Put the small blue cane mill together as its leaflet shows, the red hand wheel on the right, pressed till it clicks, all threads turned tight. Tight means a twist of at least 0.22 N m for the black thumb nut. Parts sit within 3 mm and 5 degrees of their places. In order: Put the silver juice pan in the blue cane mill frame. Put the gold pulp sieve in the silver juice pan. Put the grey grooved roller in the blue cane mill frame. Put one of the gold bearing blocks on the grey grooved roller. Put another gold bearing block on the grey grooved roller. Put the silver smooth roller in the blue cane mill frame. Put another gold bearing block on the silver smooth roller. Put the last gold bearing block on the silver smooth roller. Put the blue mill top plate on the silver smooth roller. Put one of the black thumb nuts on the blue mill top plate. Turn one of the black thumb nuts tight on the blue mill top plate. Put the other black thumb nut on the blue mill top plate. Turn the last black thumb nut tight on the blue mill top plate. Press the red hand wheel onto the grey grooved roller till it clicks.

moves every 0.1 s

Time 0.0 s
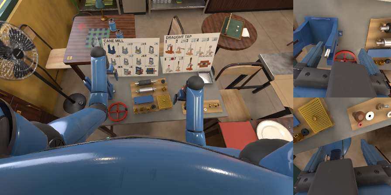C565 R555685325500600500600500491094e552651249 L436685374500600500600500491094e441640295

R500500500500500500460
R508502499501497500460 L500494497502499500500
R520504497503493500460 L499485493504498500500
R534507494502488500500 L497478486508497501500
R547511492499483499460 L495472479513495501500
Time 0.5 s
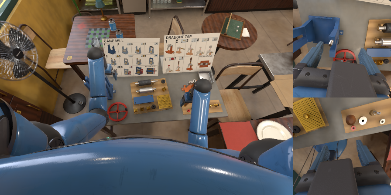C565 R566687323500600502600500506066e553651246 L435677369499600510600501495094e441642290

R555513490498480499460 L493469474516493501500
R558514491499478499472 L493468472516493501500
R559514491499478499500 L493467472517493501500
R560514491500478499500 L492467472517493501500
R560514491500478499500 L492468473516493501500
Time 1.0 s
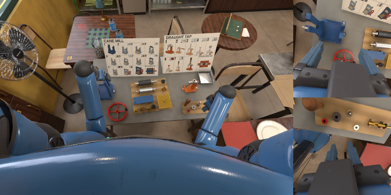C565 R598696318499600500589501546030e557651250 L430659354495591541600502509094e442650267

R559514491500478499500 L493469474516493501500
R560514491500478499500 L494474479513494501500
R560514491500478499500 L495481485509496501500
R560514492500478499500 L497489492505498500500
R560514492500478499500 L499497498502499500500
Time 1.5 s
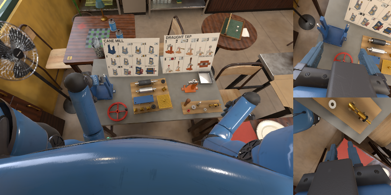C565 R631704312499600500562500578030e570648259 L428648346491582556599500517094e444651253

R558513492500478499500 L500500500
R554512492500479498500
R545510493500484498500
R532507495500489499500
R518503498500493499500
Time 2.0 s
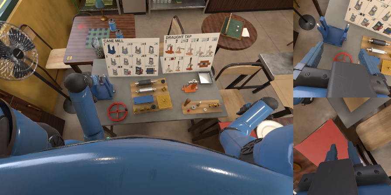C565 R655710308499600500536500593030e588640265 L428648346490582556599500517094e444651252

hold
hold
hold
R500500500
B500500501
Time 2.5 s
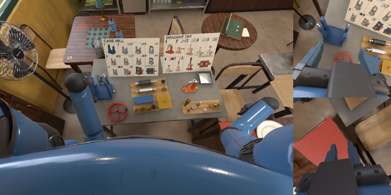C565 R656710308500600500535500594030e589640265 L428648346490582556599500517094e444651252

B503497510
B508493525
B513489541
B516486553
B519484561
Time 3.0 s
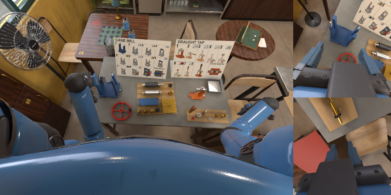C565 R656710308500600500535500594030e589640262 L428648346490582556599500517094e444651253

B521483566
B521483566
B519485561
B516487552
B511490539
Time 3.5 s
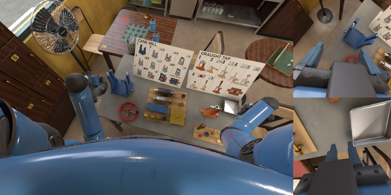C565 R656710308500600500535500594030e589640265 L428648345490582556599500517094e444651252

B507494524
hold
hold
R499508501500502500500 B500500500
R498518505500503500500
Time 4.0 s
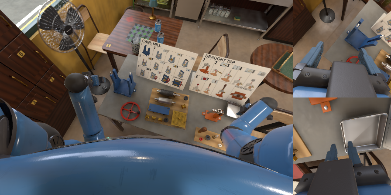C565 R656711309500600500536500593030e590639266 L428648346490582556599500517094e444651253

R499524505
R501525503
R501523500
R500518499
R500509499
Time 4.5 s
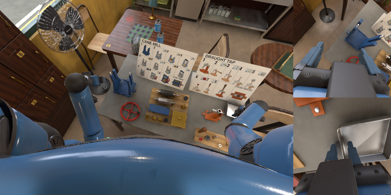C565 R655725309500600500537500593030e593636268 L428648346490582556599500517094e444651252

hold
hold
R499499500500500500470
hold
R500500500
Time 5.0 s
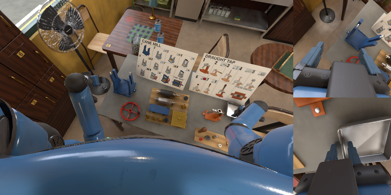C565 R656724309500600500537500593030e593637268 L428648346490582556599500517094e444651252

hold
hold
hold
hold
hold
R500488500
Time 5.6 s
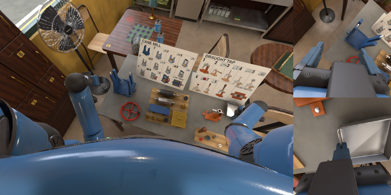C565 R656724309500600500537500593003e593636268 L428648346490582556599500517094e444651252

R500474500
R500460500
R500449500
R500443500
R500442500
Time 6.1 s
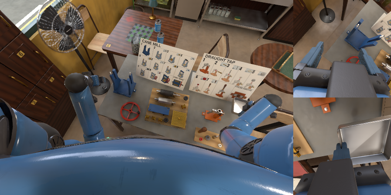C565 R656701309501600500537500593003e589640265 L428648346490582556599500517094e444651252

R500445500
R500450500
R500462500
R500475500
R501487500
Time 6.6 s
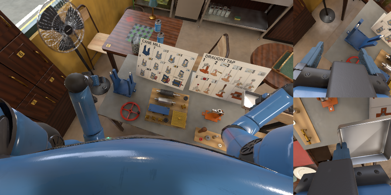C565 R655678309500600500537500593003e590639267 L428648346490582556599500517094e444651252

R501495500
R500499500
hold
B500501501
B501508510
B502522527
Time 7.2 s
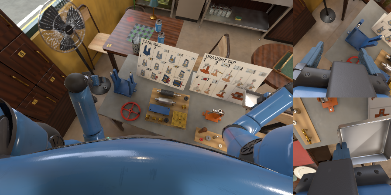C565 R655678310500600500537500593003e589638267 L427648346490582556599501517094e442651252

B503536543
B503546554
B502549559
B502547557
B502538547
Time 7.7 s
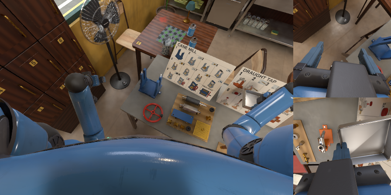C565 R657676309501600499537501593003e593638265 L429649345491582556599500517094e446651250

B502525531
B500509513
hold
hold
hold
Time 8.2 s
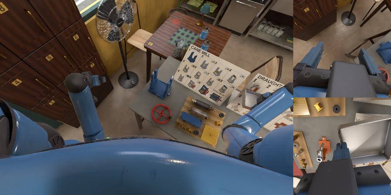C565 R655678310500600500537500593003e589638268 L427648346490582556599500517094e442651253

hold
hold
hold
hold
hold
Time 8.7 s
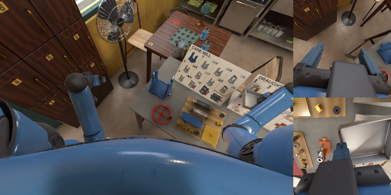C565 R656677309500600500537500593003e592638267 L428649346490582556599500517094e445651252

hold
R489498504501501499500
R474495509502501498500
R460494514503501496500
R451493517505502495500
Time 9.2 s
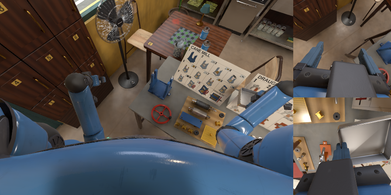C565 R646676313504600502539497592003e583642265 L428648346490582556599500517094e444651252

R446494519506503495500
R445494520506503497500
R445494520506502499500
R445494520506502500500
R444494520506503500500
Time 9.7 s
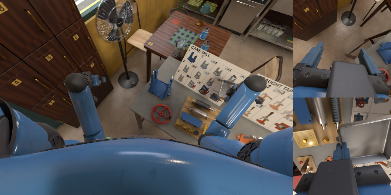C565 R615673325510599513542484589003e565648260 L428648346490582556599500517094e444651252

R444493521505503501500
R444493521505502502500
R444494521505502503500
R444494521504502504500
R445494521503502505500
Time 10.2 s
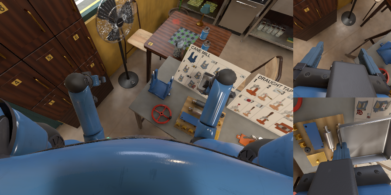C565 R584669337508598520547478585003e557650258 L428648346490582556599500517094e444651252

R445493521503502505500
R444493521503502504500
R443493521502502504500
R444493521501502505500
R444493521501502505500
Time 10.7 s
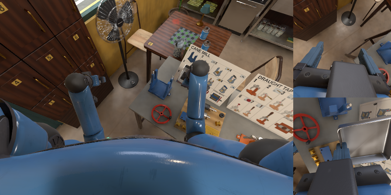C565 R554666349501597524553479582003e552648265 L428648346490582556599500517094e444651252

R444494521500502505500
R444494521498502504500
R445496521497502503500
R453509518492502501500
R464522514486502499500
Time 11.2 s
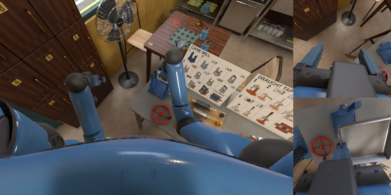C565 R524666360497599516557488581003e543642280 L428648346490582556599500517094e444651252

R480525508486501498500
R494521503490500497500
R500511501495500498500
hold
hold
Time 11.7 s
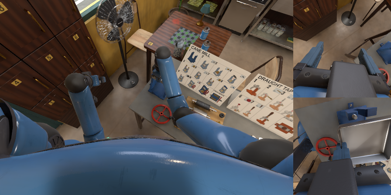C565 R519675362500600500558500582003e539638287 L428648346490582556599500517094e444651252

hold
hold
R500500500
R500500501
R499500501
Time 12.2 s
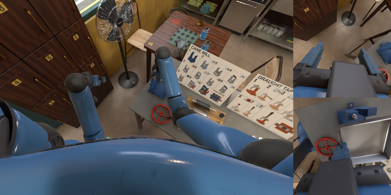C565 R519675362500600500558500582003e539638287 L428648346490582556599500517094e444651252

hold
hold
hold
R500505500
R500511500
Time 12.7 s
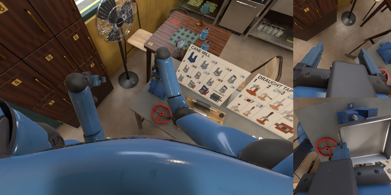C565 R519677362500600500558500582003e539638288 L428648346490582556599500517094e444651252

R501516499
R501520499
R500530499500500500500
R500538500
R500541500
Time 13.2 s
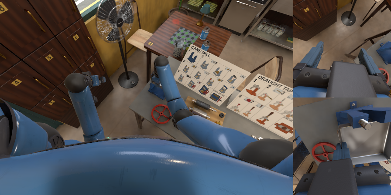C565 R519693362500600499557500582003e540639286 L428648346490582556599500517094e444651252

R500541500
R500542500
R500541500
R500537500
R500532500
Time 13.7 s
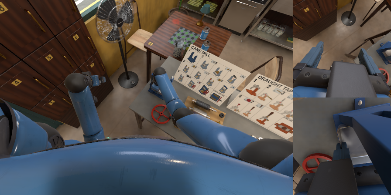C565 R519716362500600499558500582003e539638287 L428648346490582556599500517094e444651252

R500523500
R500514500501500500514
R500506499
R500501499500500500500
hold
